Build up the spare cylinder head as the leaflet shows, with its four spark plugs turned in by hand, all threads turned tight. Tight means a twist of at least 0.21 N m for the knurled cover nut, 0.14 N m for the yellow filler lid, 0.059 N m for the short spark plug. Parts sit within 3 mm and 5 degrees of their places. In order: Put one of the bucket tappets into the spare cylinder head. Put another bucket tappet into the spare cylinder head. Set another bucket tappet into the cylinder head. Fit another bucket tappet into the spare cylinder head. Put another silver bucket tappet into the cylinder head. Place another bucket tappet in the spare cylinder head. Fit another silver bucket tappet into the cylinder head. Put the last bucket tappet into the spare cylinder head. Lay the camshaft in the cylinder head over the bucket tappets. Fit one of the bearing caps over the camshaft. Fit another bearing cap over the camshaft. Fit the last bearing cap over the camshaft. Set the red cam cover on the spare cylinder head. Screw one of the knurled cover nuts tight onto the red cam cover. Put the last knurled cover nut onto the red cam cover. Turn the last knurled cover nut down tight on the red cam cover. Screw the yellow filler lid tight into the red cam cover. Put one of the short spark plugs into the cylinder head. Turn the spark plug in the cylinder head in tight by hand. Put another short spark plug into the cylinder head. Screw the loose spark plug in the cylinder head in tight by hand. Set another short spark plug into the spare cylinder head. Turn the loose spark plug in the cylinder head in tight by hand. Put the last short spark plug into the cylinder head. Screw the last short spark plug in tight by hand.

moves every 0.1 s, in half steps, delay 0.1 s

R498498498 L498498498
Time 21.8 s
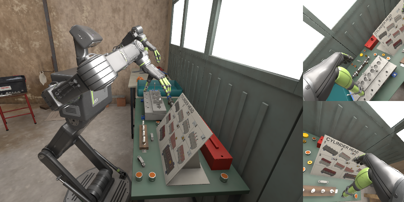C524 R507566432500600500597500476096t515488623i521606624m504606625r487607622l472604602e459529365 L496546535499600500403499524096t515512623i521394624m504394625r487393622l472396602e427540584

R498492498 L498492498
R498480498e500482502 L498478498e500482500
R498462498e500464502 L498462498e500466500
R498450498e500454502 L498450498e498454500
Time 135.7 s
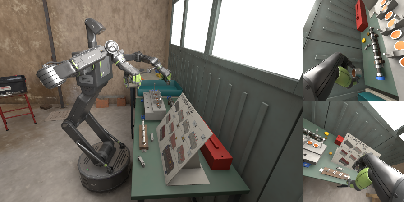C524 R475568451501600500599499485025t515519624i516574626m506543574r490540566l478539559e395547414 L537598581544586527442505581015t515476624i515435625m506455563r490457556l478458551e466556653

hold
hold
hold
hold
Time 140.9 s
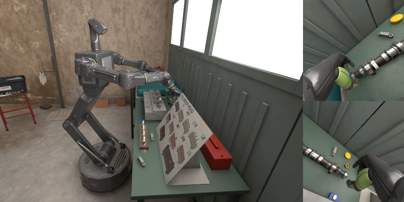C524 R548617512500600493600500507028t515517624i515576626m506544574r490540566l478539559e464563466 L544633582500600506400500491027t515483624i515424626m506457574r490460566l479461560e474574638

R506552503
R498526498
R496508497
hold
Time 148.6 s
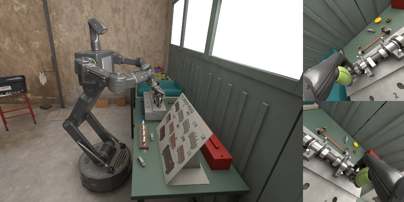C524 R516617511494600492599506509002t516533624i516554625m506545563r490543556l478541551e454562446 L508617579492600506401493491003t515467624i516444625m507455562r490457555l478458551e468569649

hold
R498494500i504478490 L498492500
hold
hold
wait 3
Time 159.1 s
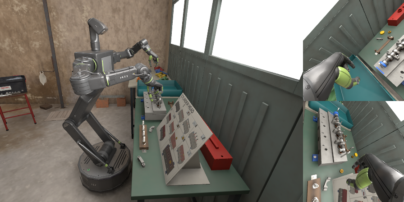C524 R506594471516598492560496580032t515514625i515579627m506544575r490541566l479539560e420556419 L503569615500600500401500516019t516477624i515430625m507456574r490460566l479461559e436551675

R490596484498480500500i500510499
R490596484496482497500
R490596484496482497500
R490594486496482497500e503530506
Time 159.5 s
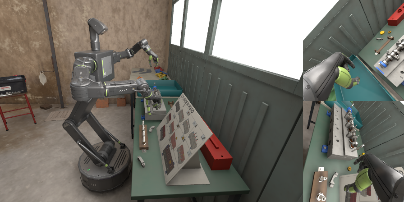C524 R505616467518598492548498588052t515501625i515593625m506544575r490541566l479539560e418563419 L503569614500600500401500516019t516477624i515430625m507456574r490460566l479461559e436551675

R492594487498484500500e503526506
R493584489498488500500
R497564495
R496542499500496498500
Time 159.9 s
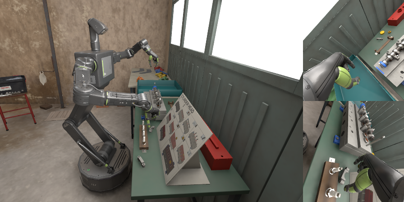C524 R504635465519598492538500592052t515501625i515593625m506544575r490541566l479539560e419569421 L503569614500600500401500516019t516477624i515430625m507456574r490460566l479461559e436551675

R498518500
R498502500
hold
hold
R498508500
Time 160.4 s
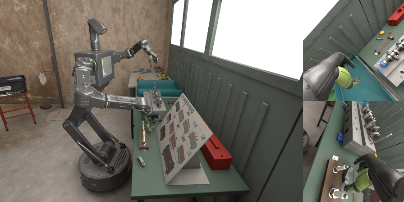C524 R503639465520598493537499593052t515501625i515593625m506544575r490541566l479539560e419572422 L503569614500600500401500516019t516477624i515430625m507456574r490460566l479461559e436551675

R498518498
R498522498498500502500
R498520500
R496512499500500500500
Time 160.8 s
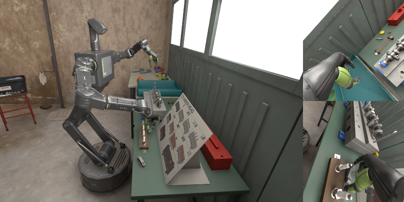C524 R504643465519598492537501593052t515501625i515593625m506544575r490541566l479539560e420574422 L503569614500600500401500516019t516477624i515430625m507456574r490460566l479461559e436551675

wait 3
Rt500503499i500495500
hold
Rt500504500i500494500
Rt500506500i500494500
Rt500507500i500494500
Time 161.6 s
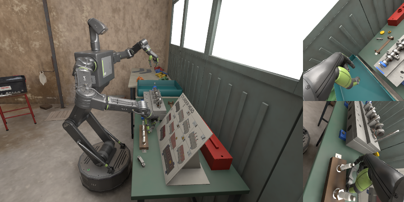C524 R503644465519598492537500593048t515503624i515590625m506544575r490541566l479539560e420574423 L503569614500600500401500516019t516477624i515430625m507456574r490460566l479461559e436551675

Rt500506500i500494500
Rt501505500i501494500
Rt501503501i501495501r500500499
Rt501508500i501491500m500500497r500500497l500500498
R498500500t501510500i501490500l501500497
Rm500500497r500500497
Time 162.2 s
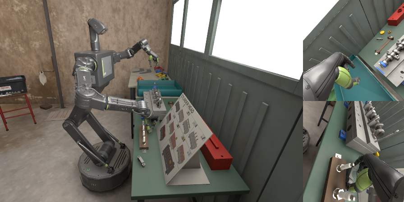C524 R503644465519598492537500593044t515506624i515587625m506544575r490541566l479539560e420574423 L503569614500600500401500516019t516477624i515430625m507456574r490460566l479461559e436551675

Rt501510500m500500497r500500497l501501497
R498500500m500500497
Rm500500497r500500497l501500498
Rm500500497r500500497l500500498
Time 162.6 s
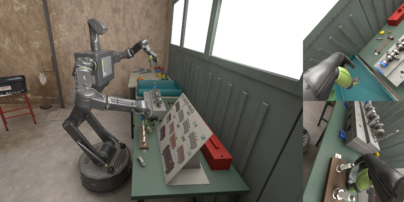C524 R503644465519598492537500593042t515507624i515586625m506544569r490541561l479540555e420574423 L503569614500600500401500516019t516477624i515430625m507456574r490460566l479461559e436551675

hold
Rm500500497r500501497l500500498
hold
R498498500m500500497r500501498l500501498
R498496500
R498492500
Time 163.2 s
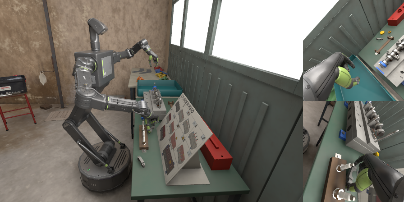C524 R503644465519598492537500593042t515508624i515586625m506544565r490541558l479540552e420574423 L503569614500600500401500516019t516477624i515430625m507456574r490460566l479461559e436551675

R498486500m500501498r500501499l500501499
R498470500
R498448500
R498424500
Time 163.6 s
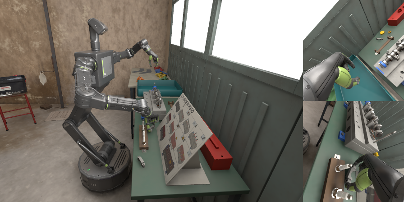C524 R503641464519598492537500593041t515509625i515585625m506545563r490542557l478541551e419573422 L503569614500600500401500516019t516477624i515430625m507456574r490460566l479461559e436551675

R498404500
R498390500e495456489
R500386500
R500396500
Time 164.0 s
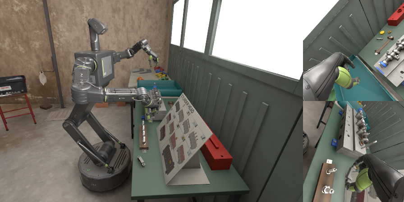C524 R503625464519598492537500593041t515509625i515585625m506545562r490542556l478542551e418566419 L503569614500600500401500516019t516477624i515430625m507456574r490460566l479461559e436551675

R498412500
R498440500
R498472500
hold
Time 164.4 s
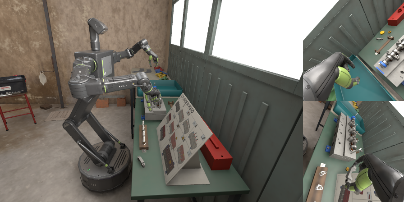C524 R503603464519598492538500593041t515509625i515585625m506545562r490542556l478542551e418560419 L503569614500600500401500516019t516477624i515430625m507456574r490460566l479461559e436550675

hold
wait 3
R498500500
hold
hold
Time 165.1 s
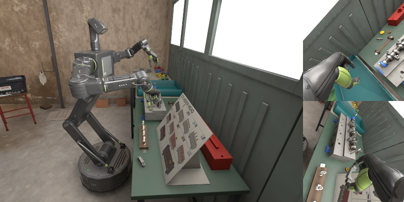C524 R503602464519598492537500593041t515509625i515585625m506545562r490542556l478542551e418560419 L503569614500600500401500516019t516477624i515430625m507456574r490460566l479461559e436550675

hold
B497500495
B488500482
B476500465
B465500450
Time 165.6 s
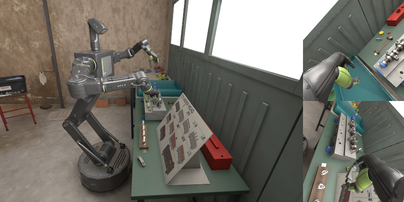C524 R501603462518598492539500592041t515509625i515585625m506545562r490542556l478542551e413560418 L504570612499600500402499518019t516477624i515430625m507456574r490460566l479461559e437550674

B458501441
B457501439
R500498502 B461501444
Rt499508499i501491500r500501499 B469500455
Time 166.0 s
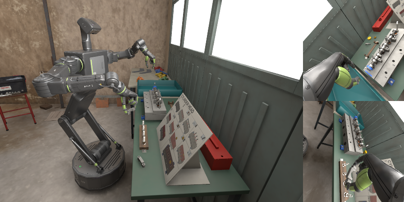C524 R466602448518598489554500584041t515509625i515585625m506545562r490542556l478542551e374560419 L493569596500600500406500534019t516477624i515430625m507456574r490460566l479461559e440550668

B480500471
hold
hold
hold
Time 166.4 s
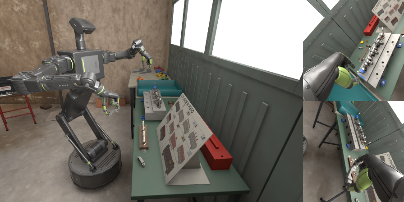C524 R446602443517598487562500578041t514508624i515585625m506545562r490543556l478542551e353560423 L488569587500600500410500543019t516477624i515430625m507456574r490460566l479461559e443550663

hold
Rt501509500
hold
hold
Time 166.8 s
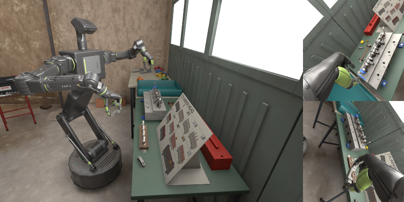C524 R449603443516598487562500579041t514508624i515585625m506545562r490543556l478542551e354560423 L490570587499600500409499543019t516477624i515430625m507456574r490460566l479461559e443550664

hold
hold
R506498513505510505500
R510496529509522509500
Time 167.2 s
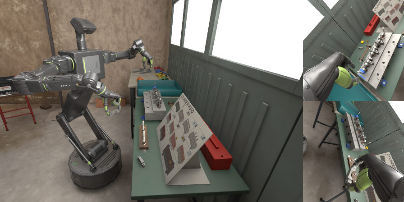C524 R448603443516598487562500579041t514509624i515585625m506545562r490543556l478542551e354560423 L490569587500600500409500542019t516477624i515430625m507456574r490460566l479461559e443550664

R512496539512528512500
R514498540512532512500t502509500i500492500
R516498540514532512500
R516498540516532512500
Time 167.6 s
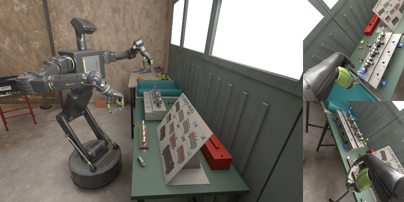C524 R451603450506600493576500565041t515509624i515585625m506545562r490543556l478542551e358560423 L490569587500600500409500542019t516477624i515430625m507456574r490460566l479461559e442550664

R514498538516532512500
R514498538518534510500
R514496538517534508500
R512498541517532508500
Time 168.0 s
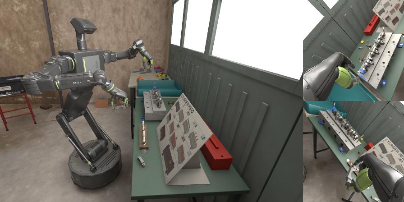C524 R455603460497600506590500544041t516509624i515585625m506545562r490543556l478542551e363560424 L490569587500600500409500542019t516477624i515430625m507456574r490460566l479461559e442550664

R512498539519532505500
R514498538519532503500e512496502
R512498539519532503500e510500503
R512498539521532503500e513508504
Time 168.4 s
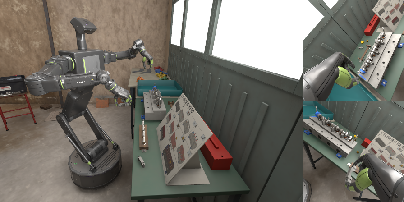C524 R458603469496598520598500521041t516509624i515585625m506545562r490543556l478542551e366560425 L490569587500600500409500542019t516477624i515430625m507456574r490460566l479461559e442550664

R512502539520534501500t499508500i500491500e513506504
R512502539520534499500e508508503
R510500539520532499500 L496496501
R509504537520532499500
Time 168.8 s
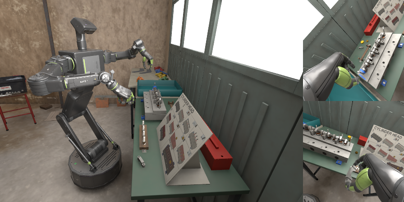C524 R461603477500594533600500500041t515509624i515585625m506545562r490543556l478542551e368561426 L490569587500600500409500542019t516477624i515430625m507456574r490460566l479461559e442550664

R509506537520534497500
R509508537520534495500
R507510535519532493500
R507512535519532493500
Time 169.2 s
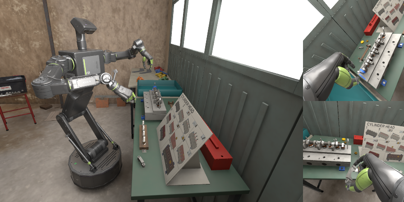C524 R464604487513587547596500473041t515509624i514585625m506545562r490543556l478542551e370566427 L490569587500600500409500542019t516477624i515430625m507456574r490460566l479461559e442550664

R507514535519534491500
R507516533519534489500
R507518533519534489500
R507520533517532490500
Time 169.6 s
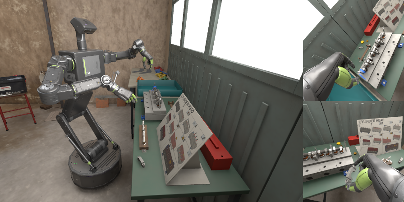C524 R467607495531579553587500450041t514509624i514585625m506545562r490543556l478542551e373576430 L490569587500600500409500542019t516477624i515430625m507456574r490460566l479461559e442550664

R507522533514532488500
R507524531514534486500
R505524534516534484500e515566546
R505526532514532484500
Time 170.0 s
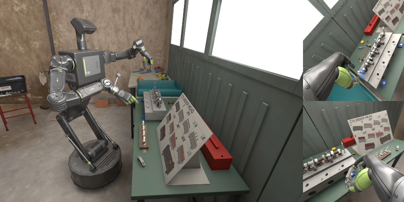C524 R470613502551569552572500430041t514509624i514585625m506545562r490543556l478542551e376590438 L490569588500600500409500542019t516477624i515430625m507456574r490460566l479461559e442550664

R507528531512532484500
R507530531512534484500
R505530532510534482500
R505532532509532480500e511554573
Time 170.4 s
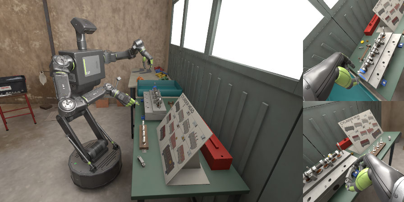C524 R472619509570557543552500415041t514509624i514585625m506545562r490543556l478542551e379604451 L490569588500600500409500542019t516477624i515430625m507456574r490460566l479461559e442550664

R507532531507532481500e511546575
R507532533507532481500e512544581
R507538533505534481500e510540585
R505544532504530483500e508534584
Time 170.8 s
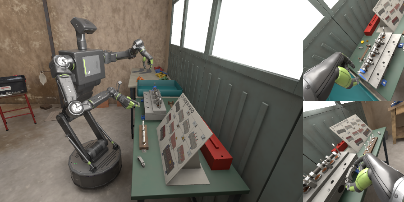C524 R474626516586543527530500405041t514509624i514585625m506545562r490543556l478542551e380615467 L490569588500600500409500542019t516477624i515430625m507456574r490460566l479461559e443550664

R503546522502520488500e503522560
R499546510501510492500e499512536
R498526502501504496500
R498508498
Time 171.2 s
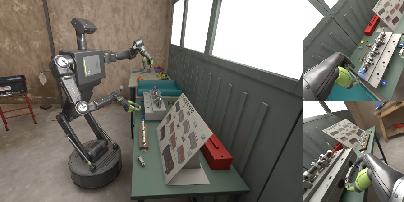C524 R476636521593534513514500401041t514509624i514585625m506545562r490543556l478542551e381621481 L490569588500600500409500542019t516477624i515430625m507456574r490460566l479461559e443550664

hold
hold
hold
hold
R498496498
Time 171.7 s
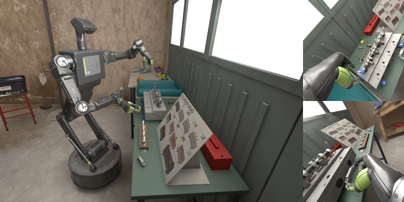C524 R476637521593534513514500401041t514509624i514585625m506545562r490543556l478542551e381621481 L490569588500600500409500543019t516477624i515430625m507456574r490460566l479461559e443550664

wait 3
R498500498
R498504498
R498506500
R498508500
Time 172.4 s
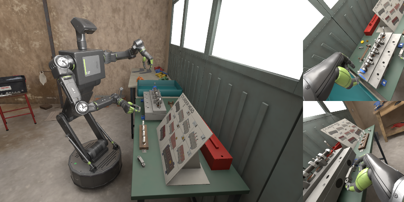C524 R476638520593534513514500401041t514509624i514585625m506545562r490543556l478542551e381621481 L490569588500600500409500542019t516477624i515430625m507456574r490460566l479461559e443550664

R496508501
R496508501
R498508500
R498508500
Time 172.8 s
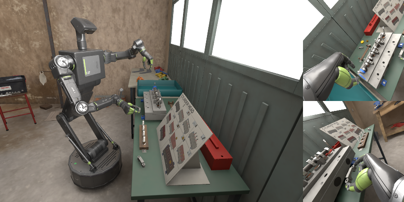C524 R476640521593534513514500401041t514509624i514585625m506545562r490543556l478542551e380621482 L490569588500600500409500542019t516477624i515430625m507456574r490460566l479461559e443550664

R498506500
R498506500
R498508498
R498508498
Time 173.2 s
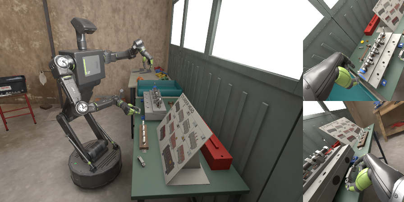C524 R476642521593534513514500401041t514509624i514585625m506545562r490543556l478542551e380622482 L490569588500600500409500542019t516477624i515430625m507456574r490460566l479461559e443550664

R498508498500502500500e492508511
R496506501e488510516
R496508501e490508512
R498506500
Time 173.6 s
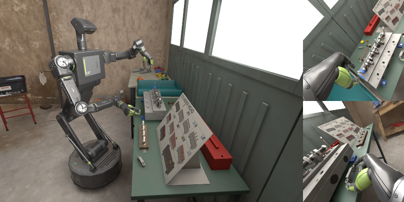C524 R476644521593534513513500401041t514509624i514585625m506545562r490543556l478542551e378623484 L490569588500600500409500543019t516477624i515430625m507456574r490460566l479461559e443550664

R498506498
hold
hold
R498498498
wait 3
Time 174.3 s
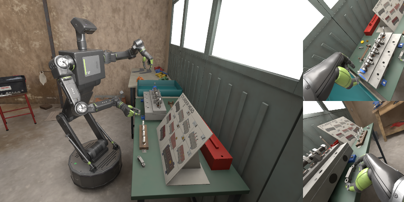C524 R476645521593534513513500401041t514508624i515585625m506545562r490543556l478542551e377623485 L490569588500600500409500542019t516477624i515430625m507456574r490460566l479461559e443550664

hold
hold
Rt501506500i501494500 L491516467504510497500t500508500i500492500
Rt500496500i500505500m500499504r500499502l501499502 L482534434505520495500t500520500i500480500
Rt500485500i500515500m500499506r500498506l501497503 L479530408507526495500t500527500i500474500
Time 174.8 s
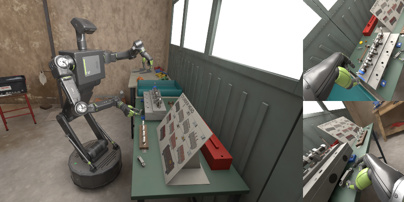C524 R475645521593534512513500401031t515515624i515578625m506545562r490543556l478542551e377623485 L489572583501600502412500547024t516480624i515426626m507456574r490460566l479461559e444551662

R498492498m500500507r500499505l501498505 L477516396509528493500i500480500
R495464491499496504500m500500506r500499503l500499503 L474508393507530493500
R487436480497492508500m500500506r500498504l500500502 L472506393507530493500
R472428458496486517500i500501500l500500502e486482431 L473518397507530491500e549504420
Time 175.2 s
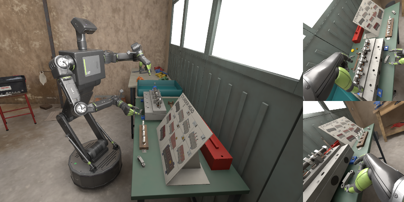C524 R475641519592536514515500401052t515501624i515592625m506544570r490541561l479539555e377623483 L485576561506600507424500565060t516504624i515402626m507456574r490460566l479461559e458554648

R461432439495480523500e478472406 L474536403506532489500
R455434428494476527500m500500501r500500502e475460397 L478558416506532489500
R456436430492476527500l500500502e476452400 L482576430505532491500
R456434432490476528500e478442402 L484590446503530492500
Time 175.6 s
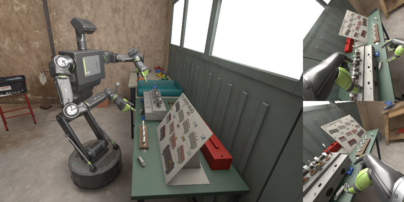C524 R466627506581553525530500404053t515500624i515593625m506544574r490539565l478539557e373617465 L480586541516598510442501581061t515505624i515402626m507456574r490460566l479461559e467556632

R456436432488476528500r500501501e476434406 L488596457503530490500
R456438432488474526500l501500501e473424411 L488598461503528490500
R456438432488474526500e470416417 L488598461503528490500
R456436430486476526500e465410424 L488600461503528490500
